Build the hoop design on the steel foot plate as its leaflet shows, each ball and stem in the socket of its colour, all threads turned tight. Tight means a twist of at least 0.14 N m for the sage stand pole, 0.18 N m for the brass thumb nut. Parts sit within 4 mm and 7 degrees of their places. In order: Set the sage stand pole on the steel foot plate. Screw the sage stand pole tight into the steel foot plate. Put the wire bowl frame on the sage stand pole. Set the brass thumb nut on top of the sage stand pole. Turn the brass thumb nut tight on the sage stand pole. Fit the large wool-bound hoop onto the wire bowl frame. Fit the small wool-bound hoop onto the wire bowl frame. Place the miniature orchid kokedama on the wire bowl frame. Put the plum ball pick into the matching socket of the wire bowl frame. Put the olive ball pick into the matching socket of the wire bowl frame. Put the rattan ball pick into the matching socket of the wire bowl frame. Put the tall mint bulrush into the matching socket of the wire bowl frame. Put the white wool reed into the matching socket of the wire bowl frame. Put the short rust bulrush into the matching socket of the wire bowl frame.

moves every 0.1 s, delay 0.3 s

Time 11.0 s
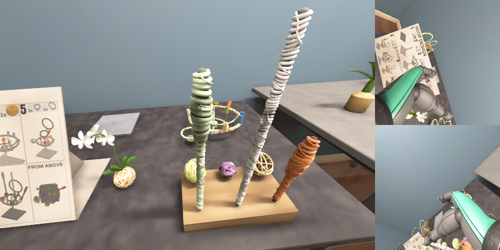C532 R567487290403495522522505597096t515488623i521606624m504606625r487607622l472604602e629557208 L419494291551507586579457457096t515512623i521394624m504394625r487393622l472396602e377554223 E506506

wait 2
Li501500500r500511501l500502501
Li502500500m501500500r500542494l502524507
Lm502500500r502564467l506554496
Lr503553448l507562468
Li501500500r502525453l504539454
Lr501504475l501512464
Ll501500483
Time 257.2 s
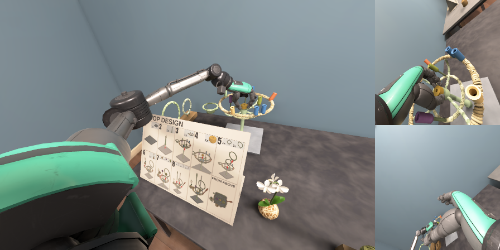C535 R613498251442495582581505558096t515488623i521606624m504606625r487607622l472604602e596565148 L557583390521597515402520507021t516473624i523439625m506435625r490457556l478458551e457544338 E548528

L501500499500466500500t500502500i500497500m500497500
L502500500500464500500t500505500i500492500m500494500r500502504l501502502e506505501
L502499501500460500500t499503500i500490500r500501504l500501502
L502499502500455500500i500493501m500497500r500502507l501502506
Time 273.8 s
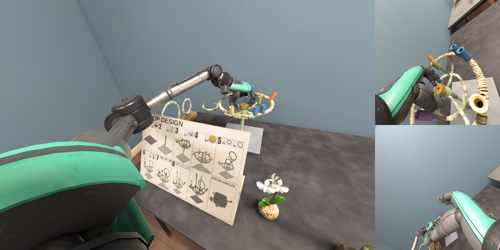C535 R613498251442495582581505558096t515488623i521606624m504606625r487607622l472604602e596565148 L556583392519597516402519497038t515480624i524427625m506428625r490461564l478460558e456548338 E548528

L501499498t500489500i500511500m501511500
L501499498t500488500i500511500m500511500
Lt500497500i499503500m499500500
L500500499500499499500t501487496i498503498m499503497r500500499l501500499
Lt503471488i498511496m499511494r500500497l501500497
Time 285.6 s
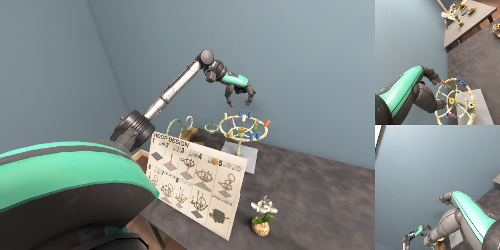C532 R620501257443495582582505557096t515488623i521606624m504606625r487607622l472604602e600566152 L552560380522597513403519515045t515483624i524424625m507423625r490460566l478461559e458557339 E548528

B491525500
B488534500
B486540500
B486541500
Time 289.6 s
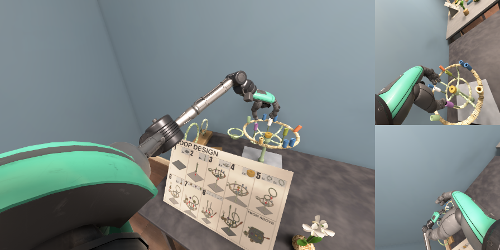C532 R614492292444500583575542551073t515503624i524589625m507592625r490540566l479539560e613548180 L583580381520597514402519509045t515483624i524424625m507423625r490460566l478461559e481562337 E548528

R482515547494516493500t500505500i500495500m500495500 L507520501500499499500
R481517546495517492500t500505500i500495500m500495500 L503514500
R481517545496517491500t500505500i500495500m500495500 L500507500
R481517545496517491500t500504500i500495500m500495500
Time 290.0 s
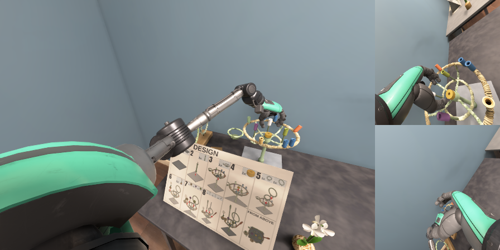C532 R608497313460511591584544532061t515508624i524583625m506586625r490540566l479539560e612540197 L591591382520597515402519507045t515483624i524424625m507423625r490460566l478461559e490563334 E548528

R483520545495516490500t500504500i500495500m500495500
R485525544494514489500t500504500i500495500m500495500
R492534538494510489500t500504500i500495500m500495500
R501542528494504489500t500504500i500495500m500495500e490501516
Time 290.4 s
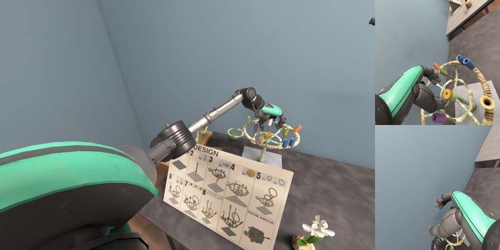C532 R602505333484521597594534508050t515514624i524577626m506580625r490540566l479539560e607533214 L592594382521597515402520506045t515483624i524424625m507423625r490460566l478461559e491565333 E548528

R513547513494495489500t500504500i500495500m500495500e505509494
R522547499495489490500t500504500i500495500m500495500
R526547490495485492500t500504500i500495500m500495500
R526546487495483493500t500504500i500494500m500495500
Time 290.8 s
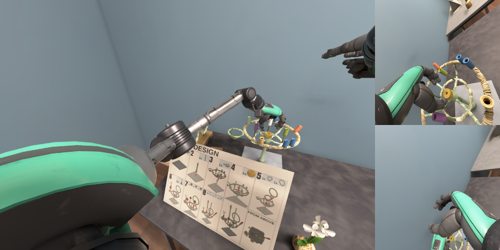C532 R601520347498531595598518496039t515518624i524571626m506574625r490540566l479539560e600531227 L592594382521597515402520506045t515483624i524424625m507423625r490460566l478461559e491565333 E548528

R526544486494483494500t500504500i500494500m500495500
R524543487494483494500t500504500i500494500m500495500
R522541491494483494500t500505500i500494500m500495500
R518540495494483494500t499505500i500494500m500495500
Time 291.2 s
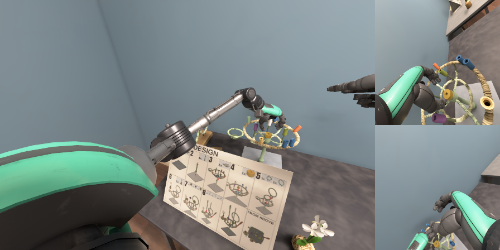C531 R611541343482539590598506516028t515523624i524564626m506568625r490540566l479539560e607540216 L592594382521597515402520506045t515483624i524424625m507423625r490460566l478461559e490565333 E548528

R512539500492484494500t499505500i500494500m500495500 L500500500
R506536506491484493500t500505500i500494500m500495500
R499532513491486493500t500505500i500494500m500495500
R493530518491487494500t500505500m500495500
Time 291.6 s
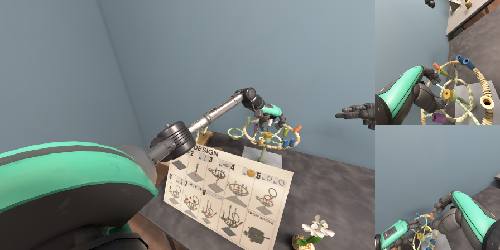C531 R619559340465550580592500540016t515528624i524557626m506562625r490540566l479539560e610544207 L592594382521597515402520506045t515483624i524424625m507423625r490460566l478461559e490565333 E548528

R489529519491489495500t500505500m500495500
R489527519492491495500t500505500m500495500
R490525516495494496500t500505500m500495500
R491521512497497498500t500505500
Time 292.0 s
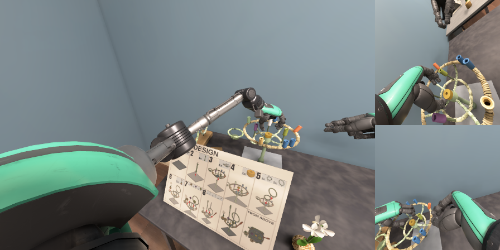C531 R618573345455563564581499558004t515534624i524551626m506556626r490540566l479539560e608545214 L592594382521597515402520506045t515483624i524424625m507423625r490460566l478461559e491565333 E548528

R493516509498499499500t500505500
R495511506t500506498i499497498m500497498
R497507503t501515494i498493497m499493496r500501498l500501498
Rt502517493i498492496m499492495r500500497l501500497
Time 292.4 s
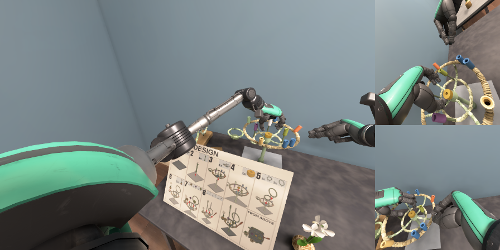C532 R613584351453569555576500564000t515539625i524550626m506551626r490540566l479539560e602548224 L592594382521597515402520506045t515483624i524424625m507423625r490460566l478461559e491565333 E548528

Rt502513495i498494498m499494497r500500497l501500497
Rt501503499i499498499m500499499r500500497l501500497
Rt500502500i499499500m500499500r500500497
Rt500501499m500499500r500500497l500500498
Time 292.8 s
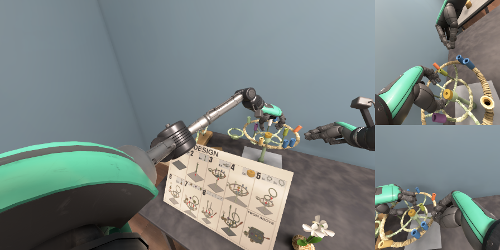C531 R612586352453569555577500564000t515543624i524549625m506549624r490540564l479539558e601550226 L592594382521597515402520506045t515483624i524424625m507423625r490460566l478461559e491565333 E548528

R499501502r500501498l500501498 L500504500t500497500i500501500m500501500
R496505506500500499500t501503499l500501499 L500511499t500493500i500503500m500503500r500500498l501500499
R493509510r500501500 L500517499t500498500i500501500m500501500r499500500l501500500
R493512511500501500500 L500519500t500501500i500499500r500500501
R493511510 L500518500r500500501l500500501
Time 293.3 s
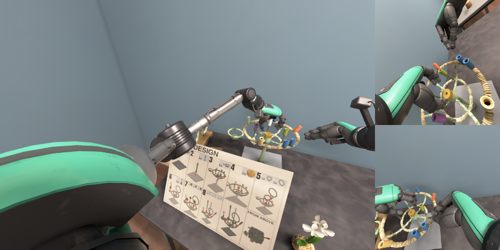C531 R612587353454569555577500564000t515541624i523550626m506550625r490540560l479539555e601550227 L592595382521597515402520506044t515483624i524424625m507423625r490460566l478461559e491565333 E548528

R494509507 L500513500i500499500
R497505503 L500507500
hold
R500499500
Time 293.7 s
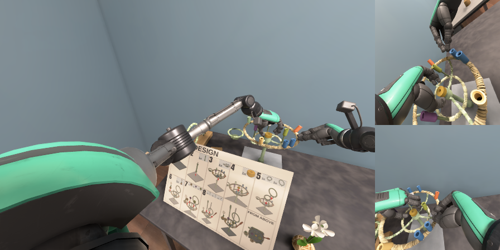C532 R609591357454569555577500564000t515541624i523550626m506550625r490541560l479540554e597552231 L592602382521597514402520506042t515481624i524424625m507425625r490460566l479461559e491568332 E548528

hold
L499500500500500501500
hold
Lt500497500i500503500m500503500
Lt500492500i500509500m500509500
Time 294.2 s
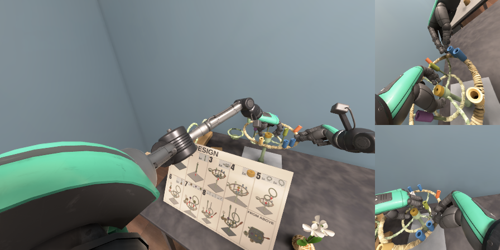C531 R609592358454570555577500564000t515541624i523550626m506550625r490541560l479540554e596552232 L592604382521597515402520506042t515482624i524424625m507425625r490460566l479461560e491569331 E548528

Lt500489500i500511500m500512500
Lt500489500i500511500m500512500
Lt500490500i500505500m499500500
Lt500503500i500505500m500499499
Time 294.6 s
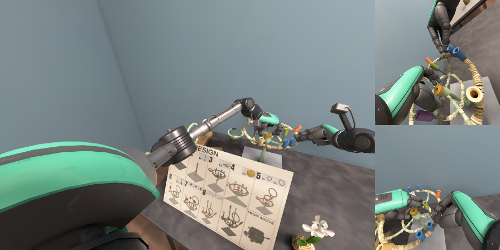C531 R609592358454570555577500564000t515541624i523550626m506550625r490541560l479540554e596552232 L592604382520597515402519506037t515479624i524427625m507428625r490460566l479461560e491569331 E548528

Lt501491497i499504498m499507497
Lt503475491i498512496m499517494r500500497l500500498
R500500500 L500500500t503469488i498514495m499519493l501500497
Lr500500497
Lt504467486i497515495m500519492r500500497l501499497
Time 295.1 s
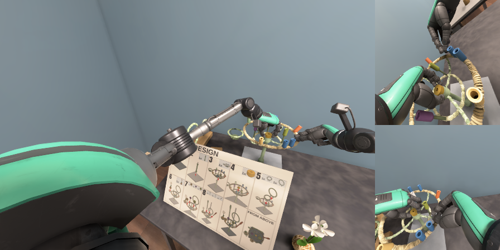C531 R609592358454570555577500564000t515541624i523550626m506550625r490541560l479540554e596552232 L592604382520597515402519506022t515472624i524437625m506433625r490460566l479461560e491569331 E548528

Lt505464483i497517493m500521490r500500497
Lt505460480i497519492m499523489l500500498
Li497519492r500500497l500500498
Ll500500498
L500500500500498499500r500499497l500499498
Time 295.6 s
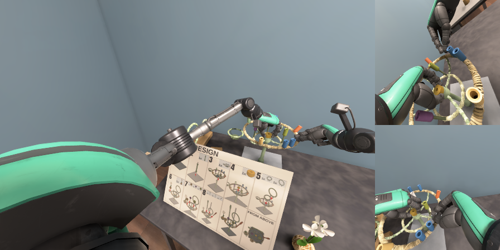C531 R609592358454570555577500564000t515541624i523550626m506550625r490541560l479540554e596552232 L592604382520597515402519507019t515470624i524438625m507434626r490460561l479460555e491569331 E548528

L500500501500492500500
L501500501500486500500t506462481i496517493l500499498
L501499501500484500500t506463482r500499499e489502503
L501499501500483500500
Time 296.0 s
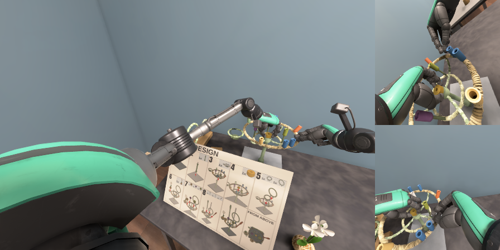C531 R609592358454569555577500564000t515541624i523550626m506550625r490541560l479540554e596552232 L592604382520597515402519506019t514470624i524439625m504434626r490460559l479460553e491569331 E548528

L501499502500482499500t510463483i498515494m501523489r499499499l500499499
L500499502500484499500
L499499502500490500500
Lt512464484i497513495m495521490r500499499
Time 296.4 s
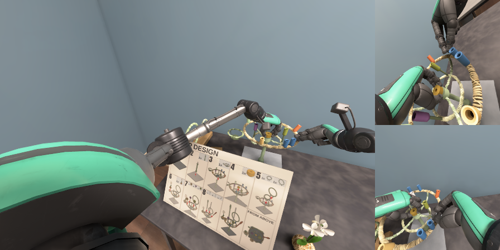C531 R609592358454569555577500564000t515541624i523550626m506550625r490541560l479540554e596552232 L592604381516597518403519486019t510470623i523440624m505434626r490459557l478459551e487570332 E548528

Lt512466485i497512495
L499499502t513467486i497511496m495521491
Rt500503499 L499499503501497500500
L500499503500490500500t514466485
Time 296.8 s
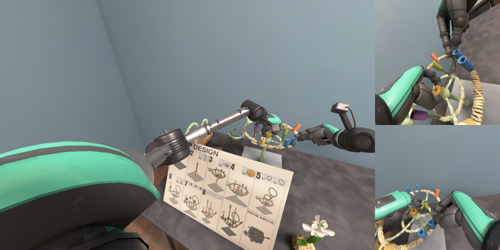C532 R608592358454569555577500564000t515541624i523550626m506550625r490541560l479540554e596552232 L592604381513597520406519472018t510471623i524441624m510434626r490458556l478458551e486571332 E548528

L500500503500483500500
L500500503500480500500
Rt502519492i497490495m499491494r500500501l500500501 L500500503500479500500t517466485i498510496
Rt505533482i495482491m498484490r500501500l500500499 L500500504500479500500
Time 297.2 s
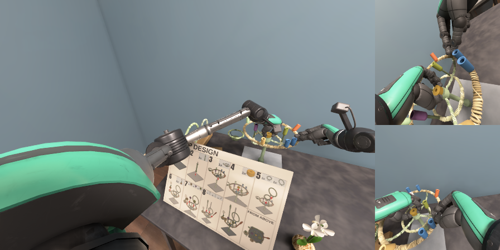C531 R609592358454569555577500564000t515542624i524550626m506550625r490541560l479540554e596552232 L592604381512597521407519468019t509471623i524441624m508433626r490457556l478458550e487571332 E548528

Rt505535479i495481490m498483489r500501497l500501498 L500500503501479500500
Rt504526486i496486493m499487492r500501497 L501500503501479500500
Rt502516492i498490496m498492496l500501498 L502500501500481500500t507467485i497516494
Rt501507496i498495498m499497498r499501497l500501498 L502500500500489500500t501465483i496519492m499519490
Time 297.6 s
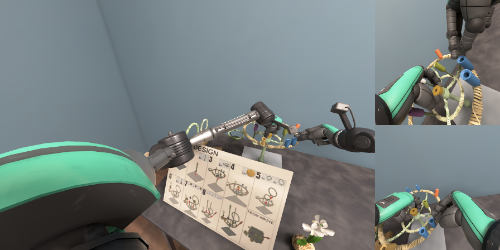C531 R608592358454569555577500564000t515545623i523549625m505549624r490541560l479540555e596552232 L593604382506597524419519444019t511471624i524441624m508434626r490457556l478458550e490572330 E548528

Rt499497500i498501500m500501501 L502500499501496500500t498464483i496520492
Rt500493502i499502501m502504503l500501498 Lt497463483
Rt499494501r500500501l501500501 Lt496463482i498521491
Ri500499500m500503502r500499503l501499502 Lt496462481i499522491m499518490
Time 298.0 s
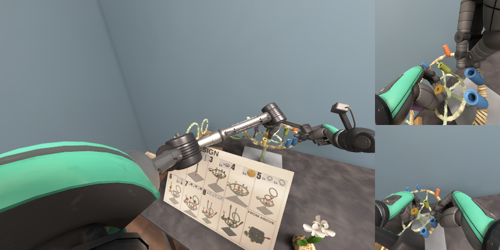C532 R609592358454570555577500564000t515550621i525548625m503545623r490542557l478541552e596552232 L593604383500597524435519426017t525470623i524437625m506438625r490457556l478458550e496572328 E548528

R499500499i500499500r500499504l501498503 Lt495463482
R498500499m500504501
R498500499t499496501l500499502 Lt494463482i497521491
R497500499r500500501 Lt495464482i496519492
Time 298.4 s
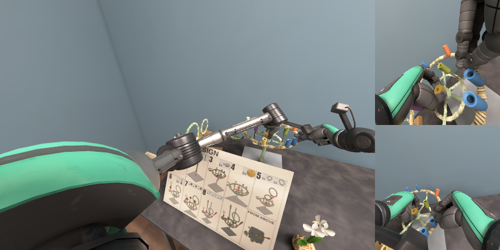C532 R609592358454570555577500564000t516546621i525551626m505546624r490542557l478542552e596552232 L593604382500597525436519426017t525469623i522437625m505438625r490457556l478458550e496572328 E548528

R497500499 L500499501t495465483i495516493m504519490
R497500499t499495501m499504502 Lt494466484i495514494
Ri500501500
R498500500l501500500 Lt495467484i497514494m500521489
